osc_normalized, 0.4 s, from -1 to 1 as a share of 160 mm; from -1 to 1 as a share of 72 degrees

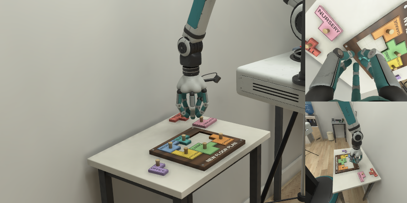R 549 43 89, 0 0 -100, -25 97 1, 24, tips 0 -20 147, 19 -7 147, 12 16 147, -12 16 147, -19 -6 147. Base. Camera -769 1166 752, 77 -55 -33, -60 -80 -6

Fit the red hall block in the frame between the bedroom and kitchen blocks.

[0.549, -0.283, 0.002, -0.003, 0.000, 0.231, 0.69, 0.000, 0.000, 0.000, 0.000, 0.000, 0.000, 0.000, 0.000, 0.000, 0.000, 0.000, 0.000, 0.000, 0.000, 0.000, 0.000, 0.000, 0.000]
